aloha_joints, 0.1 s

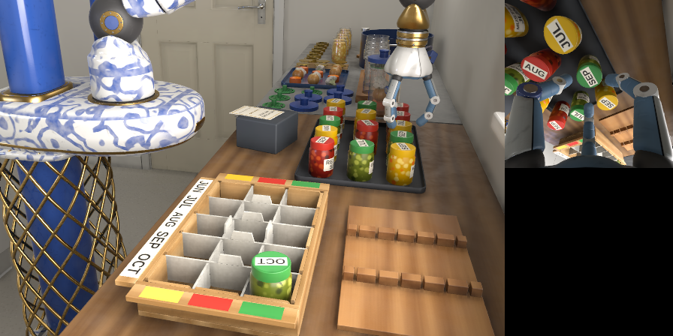R joints -17 61 -32 54 29 72 52, 676 36 116, 0 -1 -100, 47 -88 0, 57, tips 0 -37 147, 32 18 147, -32 18 147. Torso joints 581. Base. Camera 612 -1012 427, -22 89 -39, 97 24 0
[-0.303, 1.059, -0.565, 0.948, 0.507, 1.255, 0.915, 0.40, 0.000, -0.037, 0.147, 0.032, 0.018, 0.147, -0.032, 0.018, 0.147, 0.581, 0.000, 0.000, 0.000]

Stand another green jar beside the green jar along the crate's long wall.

[-0.298, 1.083, -0.558, 0.908, 0.518, 1.263, 0.939, 0.41, 0.000, -0.036, 0.147, 0.032, 0.018, 0.147, -0.032, 0.018, 0.147, 0.581, 0.000, 0.000, 0.000]
